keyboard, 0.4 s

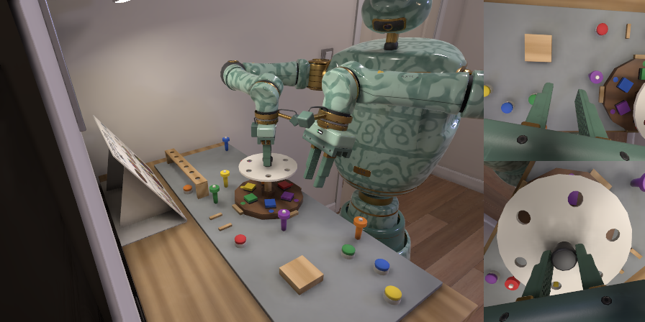R 57 394 795, 0 100 1, -15 1 -99, 30. L 145 333 567, -26 96 -10, -35 0 94, 31. Base. Camera 550, -2 45 89, 100 5 0

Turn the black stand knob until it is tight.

R> w1 e42 j1 x5
